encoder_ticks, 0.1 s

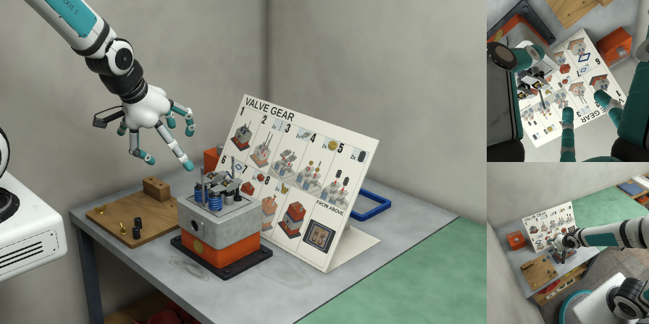R joints -12 -3 142 -1 9 9, 499 94 254, 52 11 -85, 85 4 53, 84, tips 0 -57 147, 113 -37 129, 27 38 147, -28 39 147, -112 -37 129. Torso joints 744. Base. Camera -161 -920 755, 59 69 -42, 75 -66 -1
1910,2011,3663,2037,2153,2148,84,0,-57,147,113,-37,129,27,38,147,-28,39,147,-112,-37,129,744,0,0,2048

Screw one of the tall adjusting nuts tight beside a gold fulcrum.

1867,2008,3667,2041,2167,2261,65,0,-47,147,113,-37,129,20,28,147,-21,29,147,-113,-37,129,744,0,0,2048
